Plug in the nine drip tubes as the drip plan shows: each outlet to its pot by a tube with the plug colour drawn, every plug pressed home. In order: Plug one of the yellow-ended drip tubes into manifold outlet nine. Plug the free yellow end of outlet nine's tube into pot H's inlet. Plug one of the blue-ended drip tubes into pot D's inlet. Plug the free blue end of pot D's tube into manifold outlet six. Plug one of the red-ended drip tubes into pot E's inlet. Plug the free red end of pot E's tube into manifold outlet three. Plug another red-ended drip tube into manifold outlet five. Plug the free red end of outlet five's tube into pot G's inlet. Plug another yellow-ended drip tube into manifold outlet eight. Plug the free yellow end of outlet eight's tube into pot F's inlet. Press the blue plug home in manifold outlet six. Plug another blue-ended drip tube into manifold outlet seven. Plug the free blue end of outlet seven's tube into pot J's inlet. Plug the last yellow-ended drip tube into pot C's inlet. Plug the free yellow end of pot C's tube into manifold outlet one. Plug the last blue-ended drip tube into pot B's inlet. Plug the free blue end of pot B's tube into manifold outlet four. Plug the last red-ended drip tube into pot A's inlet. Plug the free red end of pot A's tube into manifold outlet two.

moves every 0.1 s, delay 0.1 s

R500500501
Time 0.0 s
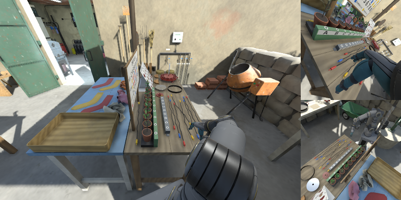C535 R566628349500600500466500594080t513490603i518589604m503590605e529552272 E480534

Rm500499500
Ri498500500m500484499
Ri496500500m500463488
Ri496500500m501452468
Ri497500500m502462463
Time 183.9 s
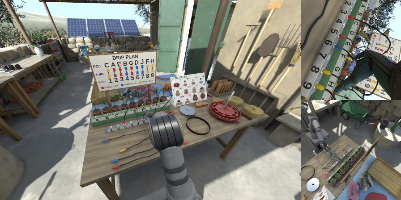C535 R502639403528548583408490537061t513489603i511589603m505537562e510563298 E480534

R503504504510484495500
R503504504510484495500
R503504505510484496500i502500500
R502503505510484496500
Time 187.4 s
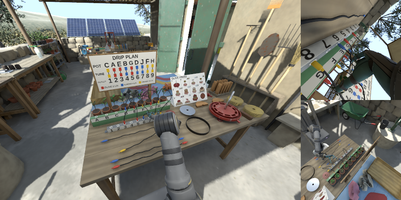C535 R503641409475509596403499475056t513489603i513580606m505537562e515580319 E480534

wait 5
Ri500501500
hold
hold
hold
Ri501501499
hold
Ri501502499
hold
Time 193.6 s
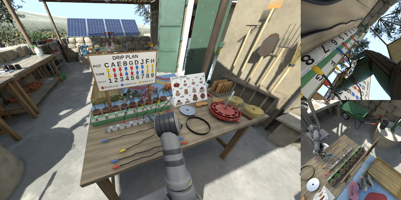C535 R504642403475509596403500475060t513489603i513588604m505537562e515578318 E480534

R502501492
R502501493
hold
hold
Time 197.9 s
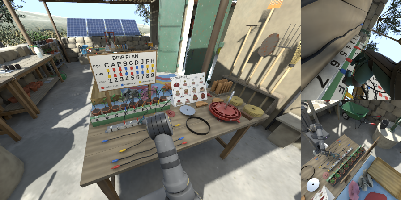C535 R486655403474543586404500471012t514522591i514557592m505537562e508579316 E480534

R497501513504501501500
R496501514505501501500
R496501514505500501500e496512507
R496501513504500501500
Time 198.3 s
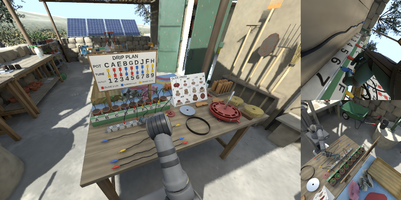C535 R485655407474540588404500471012t514522591i514557592m505537562e508581318 E480534

R497501511503500501500
R498500507502500501500
R499500504
hold
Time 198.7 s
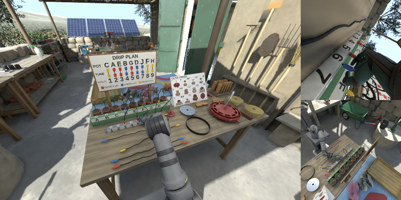C535 R484655410473537589404500471012t514522591i514557592m505537562e507584320 E480534

hold
hold
Rt500503500i500497500
Rt501505500i501495500
hold
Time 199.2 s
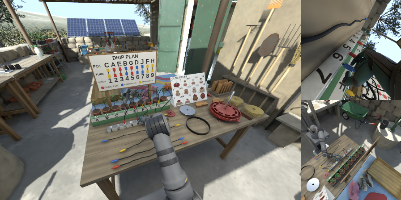C535 R484655411473536589404500471012t514522591i514557592m505537562e507585320 E480534

Ri501495500
Ri500495500
Rt499500500i500495500
Rt499496500i500495500
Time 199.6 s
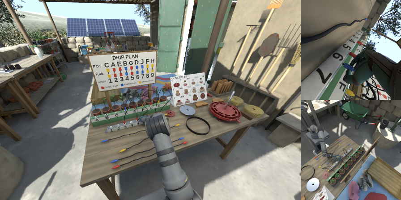C535 R484655411473536589404500471005t515526591i515551592m505537562e507585320 E480534

Rt500501498i501497498
Rt501509495i502492494m500500498
Rt502517492i503488491m500500497
Rt502516492i503488492
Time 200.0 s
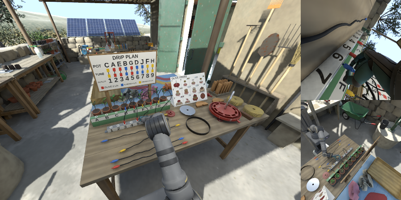C535 R484655411473536589404500471003t515526590i516548591m505537562e507585320 E480534

Rt502516492i503487492m500500497
hold
Rt502515493i503486492m500500497
hold
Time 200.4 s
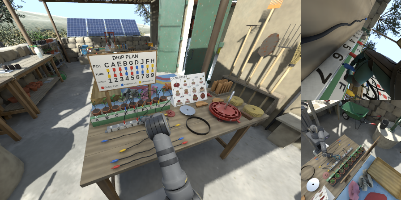C535 R484655411473536589404500471001t515528589i516547590m505537558e507585320 E480534

hold
Rm500500498
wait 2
R500500501m500500498
R499501502
R499502503
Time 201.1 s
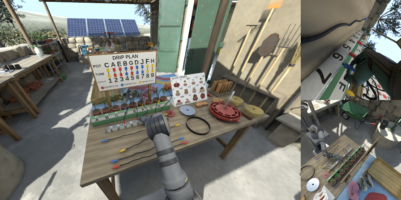C535 R484655411473536589404500471001t515528589i516547591m505537555e507585320 E480534

R499503502
R500505501
R500506501
R501507501
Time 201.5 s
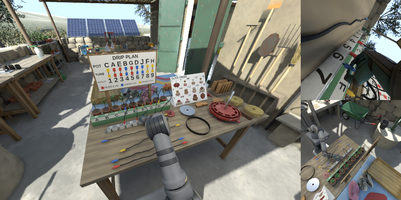C535 R483656411473536589404500471001t514528589i516547591m505537553e507585321 E480534

R501508501
R501509501
R501509501
R501509501
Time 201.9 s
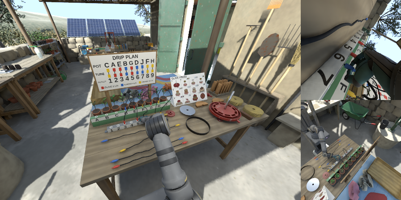C535 R483657412473536589404500471001t513529589i515548591m505537553e507586321 E480534

hold
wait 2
R501506501
R501508501
R501509501
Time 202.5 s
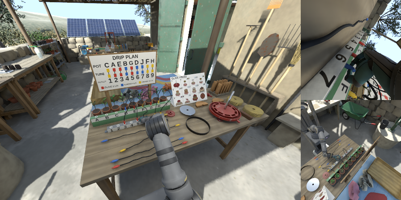C535 R483658412473536589404500471001t513529589i515548591m505537553e506587322 E480534

R501510501
R501511501
hold
hold
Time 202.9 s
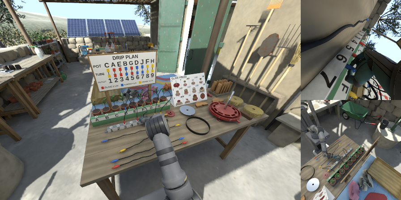C535 R483658412473536589404500471001t512529589i515548591m505537553e506587322 E480534

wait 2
R501507500
R501505500
R501503501
R501502501
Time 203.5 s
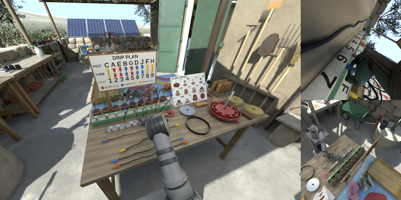C535 R483658412473536589404500471001t511529589i515548591m505537553e506587322 E480534

R501501501
R501501501
hold
R501501500
hold
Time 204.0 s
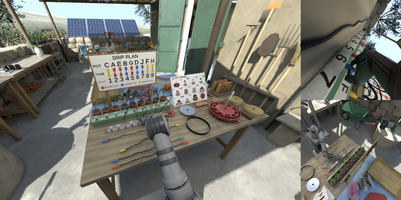C535 R483658412473536589404500471001t513529589i515548591m505537553e507587321 E480534

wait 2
R501501500
R501500501
R501499501
R501498500
R501498500
hold
Rt502514492m500501499
hold
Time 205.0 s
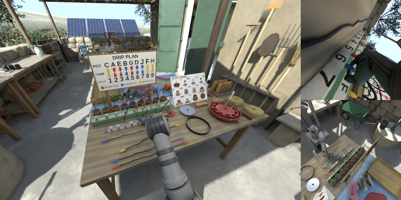C535 R483657411473536589404500471001t514528589i516547591m505537553e507586321 E480534

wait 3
R501498500
hold
hold
R501497500
hold
R501496500
R501495500
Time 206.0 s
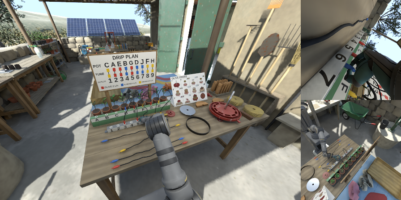C535 R484657411473536589404500471001t514529589i516548591m505538552e507586321 E480534

hold
hold
Rt500514493i503485490
hold
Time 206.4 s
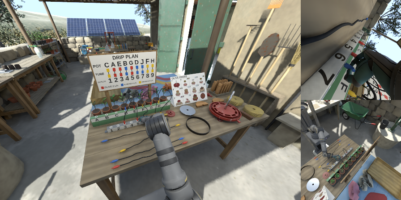C535 R484657411473536589404500471001t514529589i515548591m505538552e507586320 E480534

hold
R501499499
R500501499
R500503499
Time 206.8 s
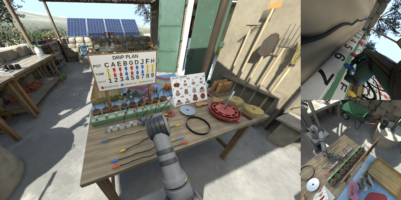C535 R484657411473536589404500471001t514529589i516548591m505538552e507586320 E480534

R500505499
R501506500
R501508500
R501509500
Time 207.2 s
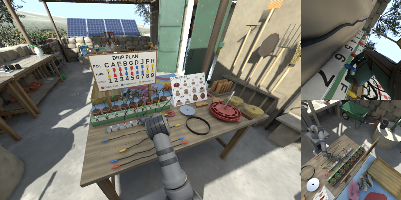C535 R483657411473536590404500471001t512529589i516548591m505538552e507586321 E480534

R501509500
R501509500
hold
hold
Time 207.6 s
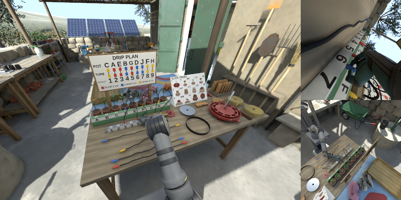C535 R483658411473535590404499471001t511529589i516548591m505538552e507587322 E480534

hold
R502506501t502507497i501491495
R502504501t501500500i500499500
R502503501t500499500i500501500
R501502500t500499500i500501500
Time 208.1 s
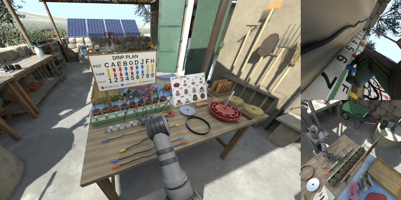C535 R483659412473536589404500471002t510528589i515549592m505538552e507587322 E480534

R501500497t500498500i500501500
R502499492t500497500i500502499
R505497484t502492501i500508499m500499504
R507494475500501500500t503493501i499508499m500500505
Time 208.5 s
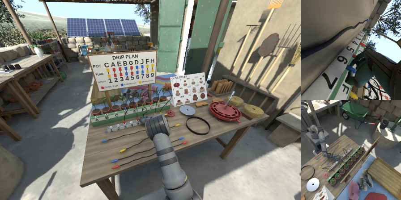C535 R484659410473536589404500471006t510526589i515551592m505538552e507586321 E480534

R507488467500504500500t503497501i499505500m500500505
R504481461500507501500t503500501m500500505
R495477460500511501500m500500504
R485475462500515502500m500499504
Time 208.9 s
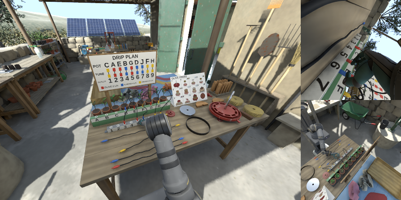C535 R486655400477536591403500476014t513521590i514558591m505537559e507579316 E480534

R472477466500519502500
R462480470500522502500
R455482473500524503500
R452484474500525503500
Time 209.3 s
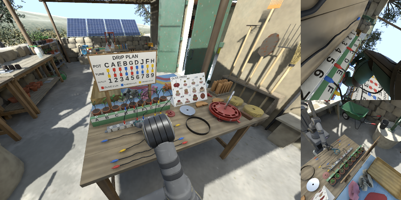C535 R478647390495534594400497496013t514521590i514558591m505536562e505568303 E480534

R450485476500525503500
R450486478500525502500
R449488486501526502500
R448490496501526502500
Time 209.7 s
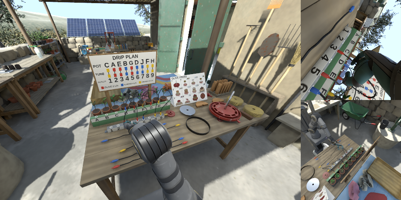C535 R463642383519534592403494522013t514521590i514558591m505536562e500564291 E480534

R446493508501526503500
R446495517501525503500
R450497526501522503500
R457499533501519502500
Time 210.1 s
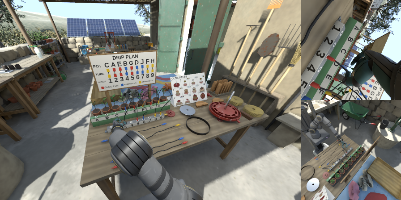C535 R448640385543533584413492548013t514521590i514558591m505536562e487570287 E480534

R469501541501515501500
R480503547501511501500
R490504550501508501500
R497504550501506501500
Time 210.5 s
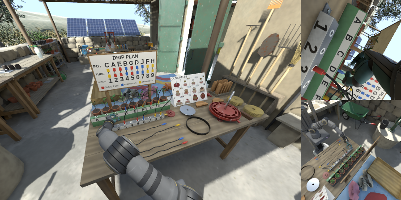C535 R438640397556534576422490562013t514521590i514558591m505536562e478583293 E480534

R505503545
R513503540
R518503535
R520503530
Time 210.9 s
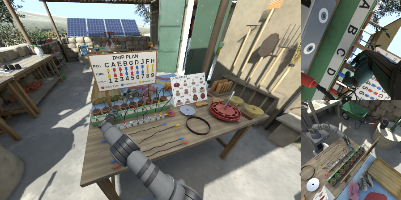C535 R439642410559534574424490565013t514521590i514558591m505536562e477593302 E480534

R517502523
R513501517
hold
hold
